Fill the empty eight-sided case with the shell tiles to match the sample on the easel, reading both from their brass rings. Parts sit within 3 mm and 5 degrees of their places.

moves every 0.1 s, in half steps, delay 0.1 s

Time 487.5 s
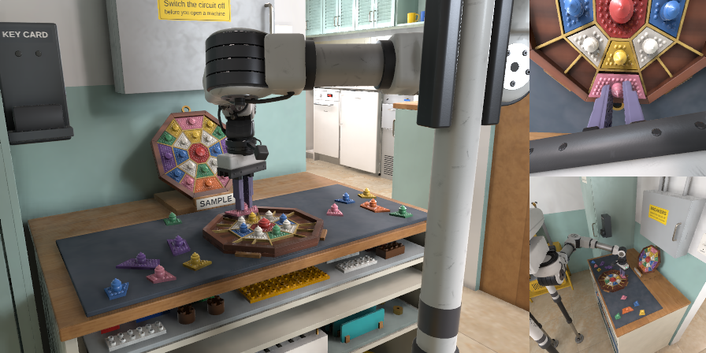C514 R487581500500600500430500428016e491500412

R499512498
R499508498
hold
hold
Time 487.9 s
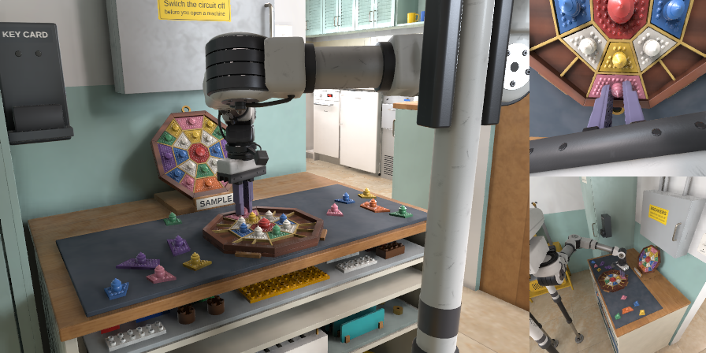C514 R487583499500600500430500428016e491501412

hold
hold
R500502500500502500510
hold
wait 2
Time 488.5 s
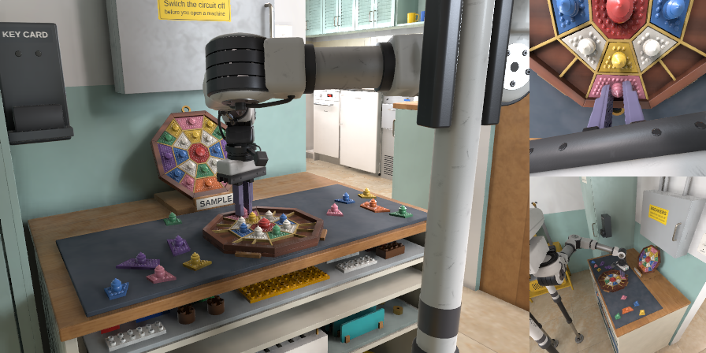C514 R487584499500600500430500429024e491501412

hold
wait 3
R500482500
R503464501
R509454505
